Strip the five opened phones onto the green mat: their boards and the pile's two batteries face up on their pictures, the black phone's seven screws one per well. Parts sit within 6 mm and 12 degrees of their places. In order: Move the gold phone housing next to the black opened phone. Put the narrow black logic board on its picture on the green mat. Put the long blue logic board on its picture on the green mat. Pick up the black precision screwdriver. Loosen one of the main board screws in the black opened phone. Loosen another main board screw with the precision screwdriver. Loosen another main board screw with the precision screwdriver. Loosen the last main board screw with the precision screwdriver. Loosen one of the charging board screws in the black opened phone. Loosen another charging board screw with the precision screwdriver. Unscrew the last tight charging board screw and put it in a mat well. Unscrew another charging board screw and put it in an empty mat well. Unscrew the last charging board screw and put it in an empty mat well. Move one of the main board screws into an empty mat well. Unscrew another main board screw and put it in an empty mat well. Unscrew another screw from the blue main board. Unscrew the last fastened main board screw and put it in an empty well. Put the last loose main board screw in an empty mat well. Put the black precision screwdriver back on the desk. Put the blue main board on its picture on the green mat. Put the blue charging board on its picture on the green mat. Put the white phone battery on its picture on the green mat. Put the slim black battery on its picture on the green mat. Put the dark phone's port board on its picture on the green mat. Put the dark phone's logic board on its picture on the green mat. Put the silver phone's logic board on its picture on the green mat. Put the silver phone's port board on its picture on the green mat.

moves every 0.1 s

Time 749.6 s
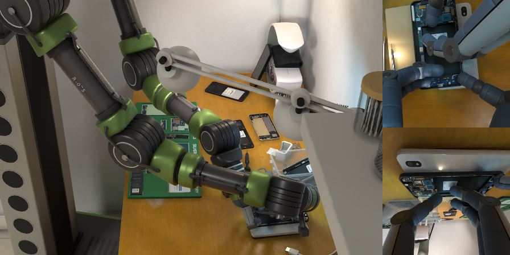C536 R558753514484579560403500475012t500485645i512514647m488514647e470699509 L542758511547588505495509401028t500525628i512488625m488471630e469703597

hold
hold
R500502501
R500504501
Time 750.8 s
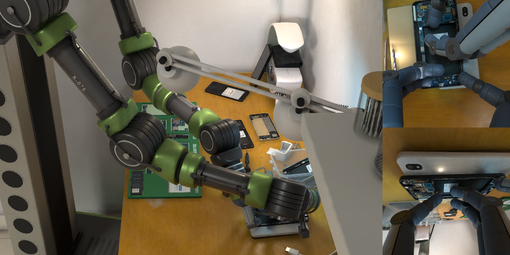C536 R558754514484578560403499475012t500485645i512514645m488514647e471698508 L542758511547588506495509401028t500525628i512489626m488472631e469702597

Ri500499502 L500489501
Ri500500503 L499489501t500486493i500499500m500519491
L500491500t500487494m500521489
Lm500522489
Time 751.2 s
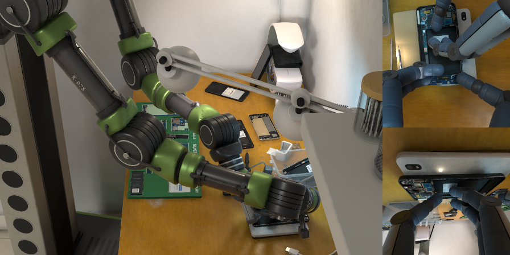C536 R558754514484578560403499475011t500485645i512513645m488514647e471698508 L542754511547588505495508400027t500523627i512488626m488470633e469703597

Ri500501503 Lt500487494i500501500
hold
Ri500502504 Lm500522488
hold
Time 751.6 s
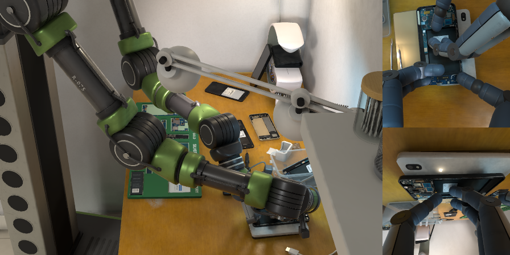C536 R558754514484578560403499475011t500485645i512513646m488514647e471697508 L542754511547588505495508400027t500523628i512489626m488470633e469703597

hold
R498511502 L501500500
Ri500503503 L502501499
Ri500504503
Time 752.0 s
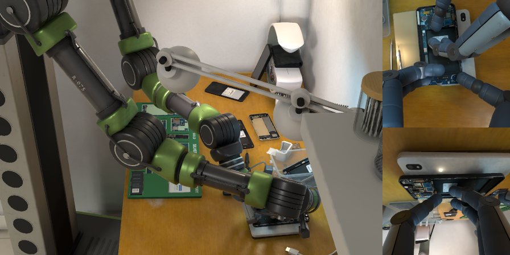C536 R558754514484578560403499475011t500485645i512513646m488514647e471697508 L542754511547588505495508400027t500523628i512489626m488470632e469703597

hold
hold
Ri500504504
Ri500505504
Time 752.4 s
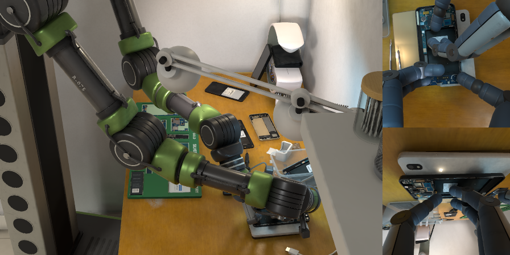C536 R558754514484578560403499475011t500485645i512513646m488514647e471697508 L542754511547588505495508400027t500523628i512489626m488470632e469702597

hold
R497507502i500505503 L500499500t500490497i500498501m500519490
R497500502 L500497500t500492498i500497501m500518490
R498489502i500506503 L500495500t500493498i500496501m500517491
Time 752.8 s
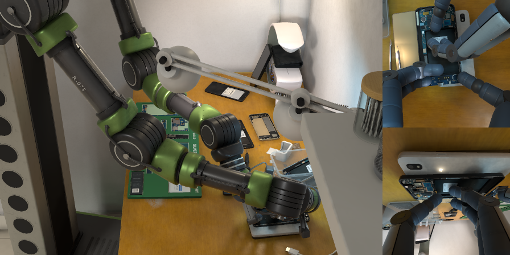C536 R558754514484579560403499475011t500485645i512513647m488514647e471698508 L543754510547588505495508400029t500525630i512487627m488472631e469703597

R498477502 L500492501i500496501m500515492
R498473502i500503501 L493492506i500497501m500514493
R497480502i500498498 L483494513t500492497m500513494
Ri500497498 L471499523500500499500
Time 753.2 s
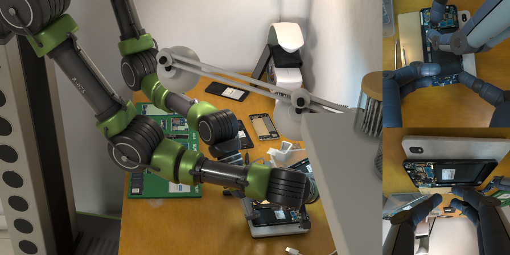C536 R558747514484579560403500475013t500485645i512516648m488514647e469699509 L540752513547588505495508400031t500526630i512484628m488473630e467704599

Ri500497498 L461501531500500498500i500499501
R500499501 L454502537499501498500t500492497m500512495
L451502539
L450502540499501498500
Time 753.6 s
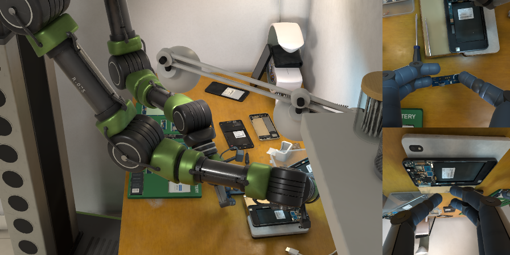C536 R558747514484578560403500475012t500485645i512514647m488514647e469699509 L525752524549587503494507400031t500526630i512483628m488473630e456712612

L450502540
L450503540
L450503539501501500500
L450503539501502501500i500499500
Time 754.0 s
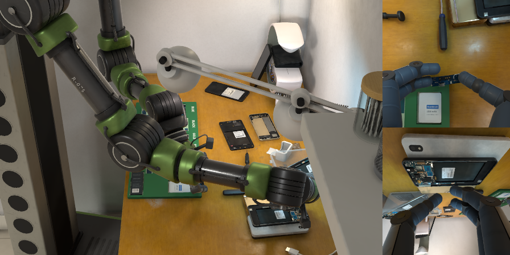C536 R558747514484578560403500475012t500485645i512514647m488514647e469699509 L508753538550587503493507401031t500526630i512483628m488473630e445716629

L450503539
L450503540501502502500
L450503540501502502500
L450503539501503502500
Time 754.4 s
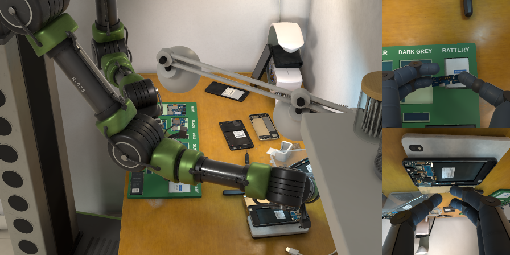C536 R558747514484578560403500475012t500485645i512514647m488514647e469699509 L491754551549587502490508401032t500526630i512483628m488473630e438716646

L450503539501503502500
L455503535501502502500
L464503529501502502500
L476502519
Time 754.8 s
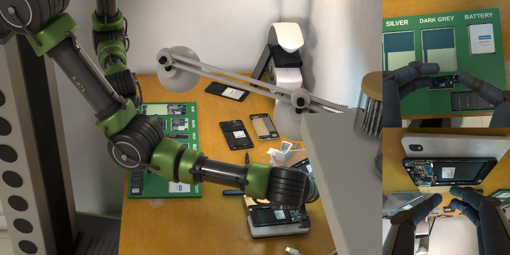C536 R558747514484579560403500475012t500485645i512514647m488514647e469699509 L477755562547588502487509401032t500526630i512483628m488473630e436713662

hold
L495500504
hold
hold
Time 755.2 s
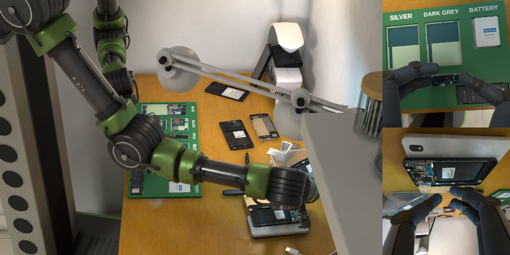C536 R558747514484579560403500475012t500485645i512514647m488514647e469699509 L475755564547588502487509401032t500526630i512483628m488473630e436712665

L499500500t500492496m500511496
hold
hold
L498500500
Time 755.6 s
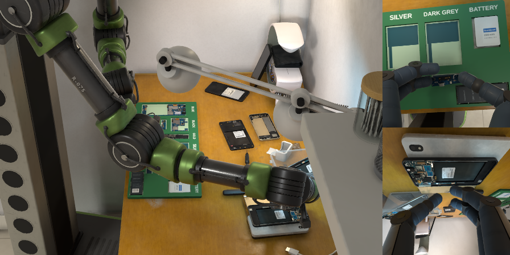C536 R558747514484579560403500475012t500485645i512514647m488514647e469699509 L475756564546589502487509401031t500526630i512483628m488473630e436712665

hold
hold
hold
L499505501500501500500
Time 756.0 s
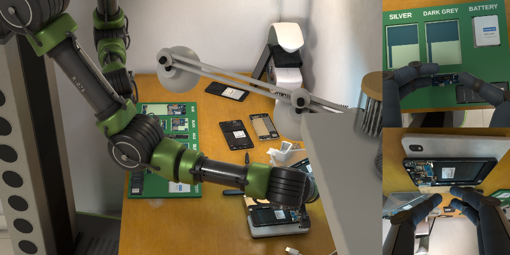C536 R558747514484579560403500475012t500485645i512514647m488514647e469699509 L474756564546589502487509401031t500526630i512483628m488473630e437712665

L498510502500503501500
L498513503500504501500
L498513503500504501500
L499511502
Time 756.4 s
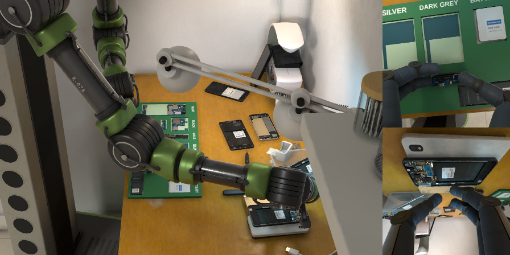C536 R558747514484579560403500475012t500485645i512514647m488514647e469699509 L474760564546589500483509402031t500526630i512483628m488473630e436712666

L499508501
L500506501
L500504501
L499503500
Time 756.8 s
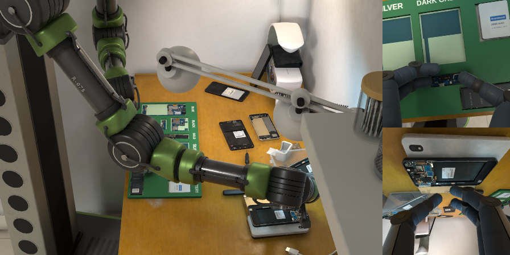C536 R558747514484579560403500475012t500485645i512514647m488514647e469699509 L474762565545589500482509402031t500526630i512483628m488473630e436712667

L499501500
hold
hold
Lt500496498m500506498
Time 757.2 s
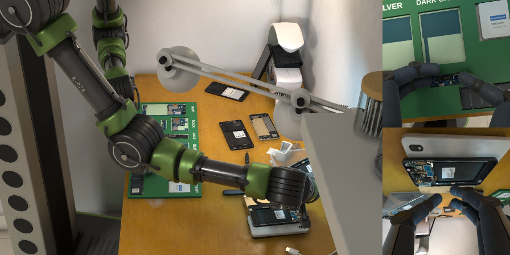C536 R558747514484579560403500475012t500485645i512514647m488514647e469699509 L474762565545589500482509402031t500526630i512483628m488472630e436712666

Lt500499500m500501500
Lt500502500i500498500m500498500
Lt500503500i500497500m500497500
hold
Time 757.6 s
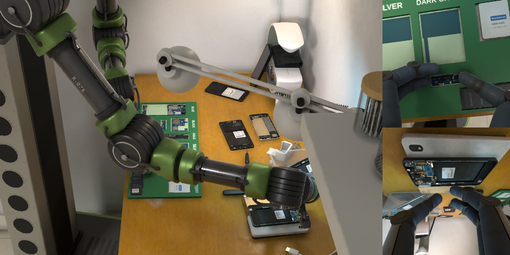C536 R558747514484579560403500475012t500485645i512514647m488514647e469699509 L474762565545589500482509402034t500527629i512481628m488471630e436712666

hold
L499498500
L499495500t500502501
L499487500t500502501
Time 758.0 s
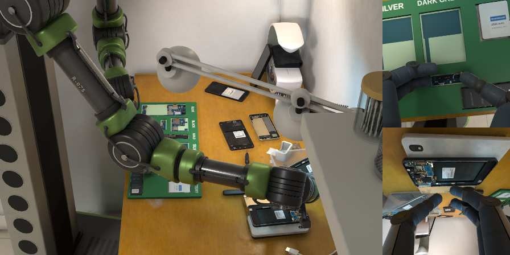C536 R558747514484579560403500475012t500485645i512514647m488514647e469699509 L474761565545589500482509402037t500529630i512480629m488470630e436712667

L500478500t500501500i500495500m500502500
L499477500t500500499i500494501m500503500
L499484500t500499500i500495502
L499493501t500499500
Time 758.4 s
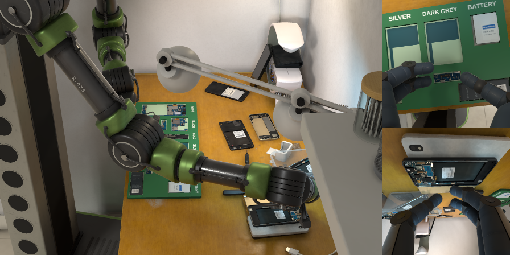C536 R558747514484579560403500475012t500485645i512514647m488514647e469699509 L474755564545589500482509402038t500529630i512474630m488472630e436712666

Li500498501
hold
hold
hold
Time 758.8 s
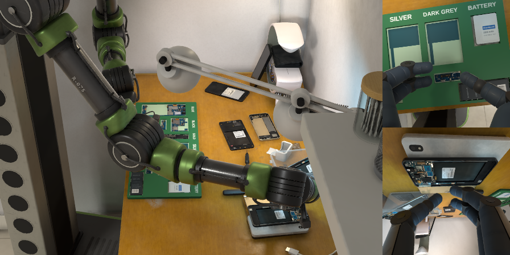C536 R558747514484579560403500475012t500485645i512514647m488514647e469699509 L474755565545589500482509402038t500528630i512473630m488473630e436712666

Lt500506506i500494506m500495506
Lt500521515i500480515m500480515
Lt500536516i500464516m500465516
Lt500535509i500462509m500462509
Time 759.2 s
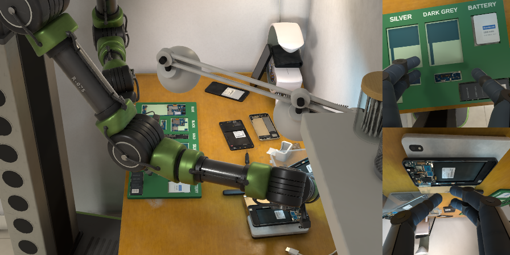C536 R558747514484579560403500475012t500485645i512514647m488514647e469699509 L474755565545589500482509402096t500557646i512444647m488444647e436712666

hold
Lt500513499i500489499m500488499
Lt500506499
hold
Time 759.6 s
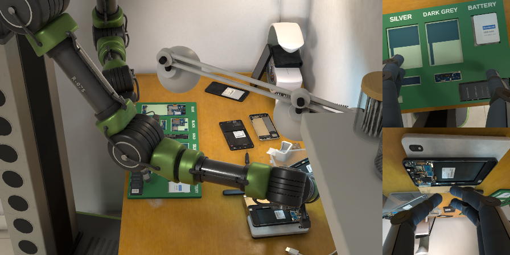C536 R558747514484579560403500475012t500485645i512514647m488514647e469699509 L474755565545589500482509402126t500575646i512426647m488426647e436712666

R498499500 L501499499t500496500i500504500m500504500
R495499499499501498500 L512496496499500501500t500488500i500512500m500512500
R490500497498501497500 L526492492499499502500m500512500
R484501495497502495500 L543487487498497503500t500490499i500510499m500511499
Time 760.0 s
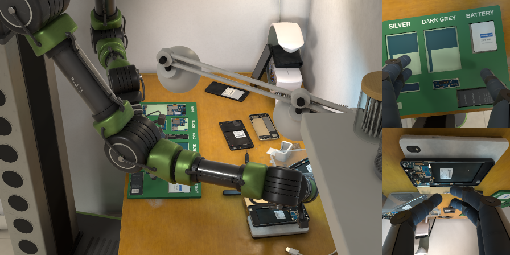C536 R556747514487580559403502476012t500485645i512514647m488514647e467700509 L479753563544590500483508402109t500563646i512438647m488438647e434713664

R479502494497502493500 L555483483498496503500t500490499i500510499m500511499
R477502494497503492500 L562481481498496504500t500489500i500511500m500511500
R476501494496503492500 L565480480498497504500t500488500i500512500m500513500
R477501494495503491500 L565480481498497504500t500488500i500512500m500513500
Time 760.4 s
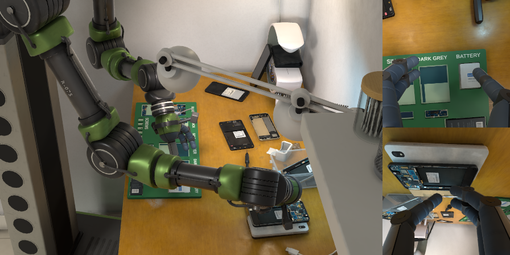C536 R549748511496583556403510479012t500485645i512514647m488514647e457707512 L500747556539592499486505401081t500550646i512452647m488452646e435716648

R478500495495503490500 L565480481498496504500t500488500i500512500m500512500
R481500496495504489500 L565480481498496504500t500488500i500512500m500512500
R485498497494503489500 L564480481498496504500t500492500i500507500m500506500
R491498499493501490500 L564480481497496503500m500504500
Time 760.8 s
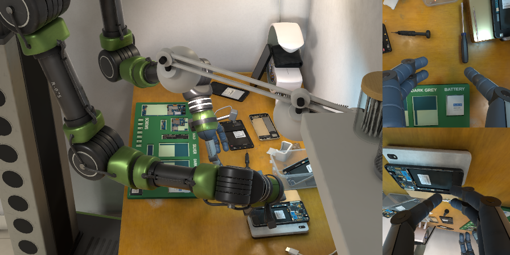C536 R543748509509586550404521482012t500485645i512514647m488514647e445712516 L522741549534594499491502400056t500537646i512463647m488464646e448716630

R496497502491497492500 L564480481497496503500t500497500i500503500m500503500
R500496503490495493500 L565480481497496503500t500497500
R502495504490493494500 L565480481497496504500t500492498i500507499m500506499
R504495504490493494500 L564482479497495505500t500498500i500501500m500501500
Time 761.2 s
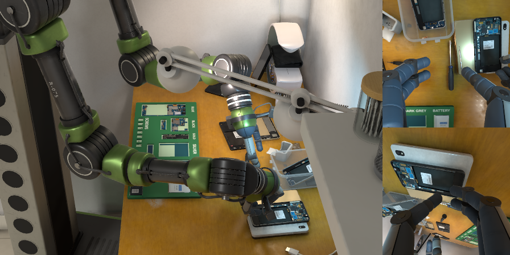C536 R543747510514590541407526473012t500485645i512514647m488514647e442713519 L544735542530595497496499400046t500532645i512468646m488468646e464711617

R506495505490493493500 L562485476497495506500t500494499i500505499m500505499
R508495506490493493500 L557495468498493508500t500502501i500500501m500500501
R509494507491493492500 L550506461499492512500
R511493507491494492500 L535521455500490515500
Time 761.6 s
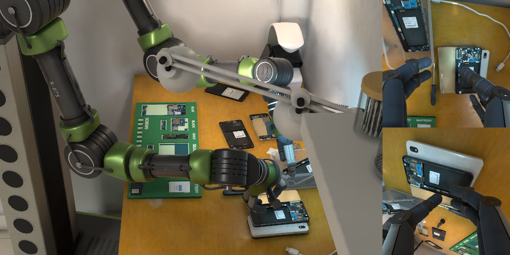C536 R546745511518593531412530463012t500485645i512514647m488514647e442713520 L564734531519598498504497400047t500532645i512468647m488469647e483700604

R511493507492494492500 L520530453501490517500t500501500
R510494506493495494500 L505533459501491515500
R508495505495496495500 L497528468501493512500
R505496504497497496500 L494519482500496507500i500500499
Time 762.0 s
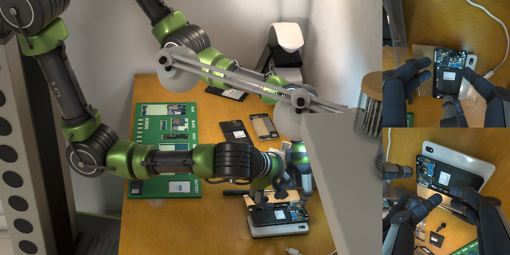C536 R550744513523594525417533455012t500485645i512514647m488514647e442713521 L566745518502600501515501401048t500533645i512468647m488468647e496683592

L495509492
hold
L499500500500500500500
hold
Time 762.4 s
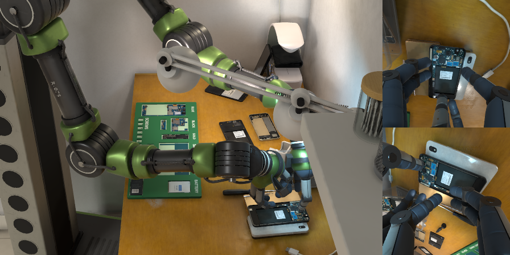C536 R551743513525594525418534454012t500485645i512514647m488514647e442713521 L566746516500600501515501401048t500533645i512468646m488468647e497681590

hold
hold
R501505502 L499506502
R503511505499501500500 L499513503499501500500
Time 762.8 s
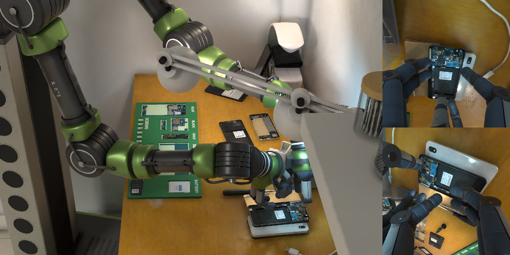C536 R551744513525594525418534455012t500485645i512514647m488514647e442713521 L566747516500600501515501401048t500533645i512468646m488468647e498680589

R504516506 L499518503
R504517507 L500518503499502500500
R504516506500501500500 L499514502
R503515506 L499510502
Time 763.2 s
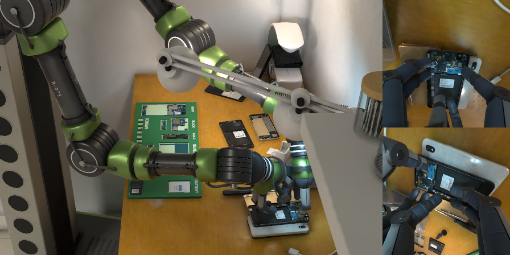C536 R553750515525594524417533455012t500485645i512514647m488514647e442713521 L566754517500600500513500401048t500533645i512468646m488468647e499678589

R502512504500501500500 L499507501
R500510503 L499505501
L499503501
R499503501
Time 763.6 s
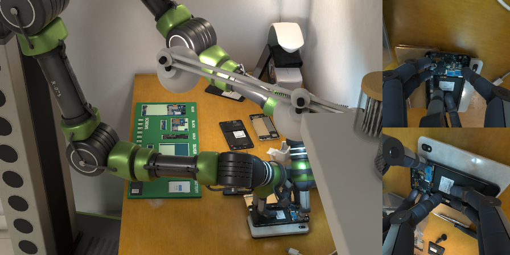C536 R553754516525594524417533456012t500485645i512514647m488514647e442713522 L566755517500600500513500401047t500532645i512468646m488469647e500677588

hold
hold
hold
Lt500496500i500504500m500504499
